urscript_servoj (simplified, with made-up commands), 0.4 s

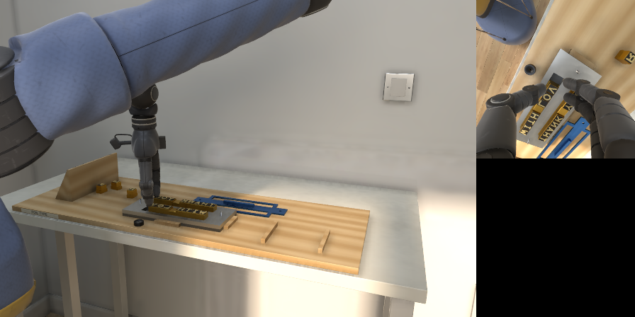R joints 114 28 -111 127 -70 8 154, 593 -63 77, 5 1 -100, 83 55 4, 31, tips 0 -29 177, 15 23 178, -15 26 178. Torso joints 628. Base. Camera -232 -723 447, 87 42 -26, 44 -90 1
servoj([1.9912, 0.4903, -1.9330, 2.2231, -1.2276, 0.1469, 2.6856])
rq_move(204)
set_thumb([0.000, -0.029, 0.177])
set_index([0.015, 0.023, 0.178])
set_middle([-0.015, 0.026, 0.178])
set_torso([0.628])
set_base([0.000, 0.000, 0.0000])

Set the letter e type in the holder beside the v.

servoj([2.0261, 0.4123, -1.9765, 2.1406, -1.1474, 0.1853, 2.1305])
rq_move(202)
set_thumb([0.000, -0.027, 0.176])
set_index([0.015, 0.026, 0.178])
set_middle([-0.015, 0.027, 0.178])
set_torso([0.629])
set_base([0.000, 0.000, -0.0005])
